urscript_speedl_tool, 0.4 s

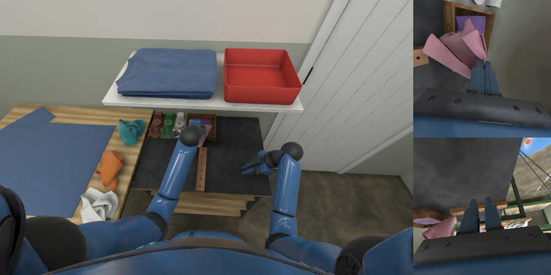R 177 705 318, -60 80 3, -5 0 -100, 15. L -43 627 518, 7 64 77, 6 -77 64, 4. Head 3 54. Camera 794, 0 81 58, 100 0 0

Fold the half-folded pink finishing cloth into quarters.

speedl(in_tool([0.000, 0.000, 0.000, 0.00, 0.00, 0.00]), a=5) # right
rq_move(213) # right
speedl(in_tool([0.009, 0.031, 0.038, 0.01, -0.10, 0.09]), a=5) # left
rq_move(255) # left
set_head([0.00, 0.00])
